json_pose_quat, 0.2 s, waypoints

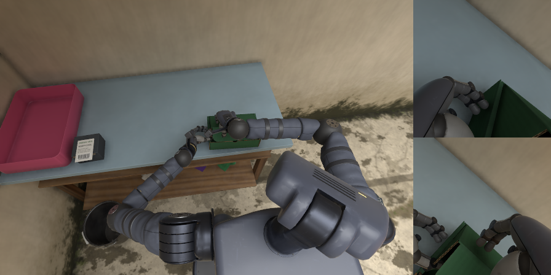R 536 80 154, 16 4 -99, 97 20 16, 57, tips 15 9 124, 23 80 126, 7 81 125, -10 41 66, -21 39 59. L 567 136 64, 41 -83 -37, -82 -51 25, 51, tips 15 -14 124, 24 -80 125, 7 -80 125, -10 -40 66, -21 -39 59. Base. Camera -15 152 972, 52 -1 -85, -5 -100 -2
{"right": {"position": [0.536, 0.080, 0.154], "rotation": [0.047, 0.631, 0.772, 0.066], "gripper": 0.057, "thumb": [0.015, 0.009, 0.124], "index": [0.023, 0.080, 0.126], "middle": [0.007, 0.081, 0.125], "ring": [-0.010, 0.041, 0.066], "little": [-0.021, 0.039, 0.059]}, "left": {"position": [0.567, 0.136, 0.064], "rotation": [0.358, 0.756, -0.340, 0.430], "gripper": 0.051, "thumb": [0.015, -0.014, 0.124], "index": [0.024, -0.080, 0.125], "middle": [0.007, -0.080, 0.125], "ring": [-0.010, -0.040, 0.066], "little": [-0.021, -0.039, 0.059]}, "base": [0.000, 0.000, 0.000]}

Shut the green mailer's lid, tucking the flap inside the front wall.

{"right": {"position": [0.553, 0.080, 0.139], "rotation": [0.057, 0.630, 0.770, 0.083], "gripper": 0.043, "thumb": [0.014, 0.015, 0.125]}, "left": {"position": [0.568, 0.138, 0.057], "rotation": [0.355, 0.757, -0.341, 0.430], "gripper": 0.036, "thumb": [0.005, -0.018, 0.123], "little": [-0.021, -0.039, 0.058]}}
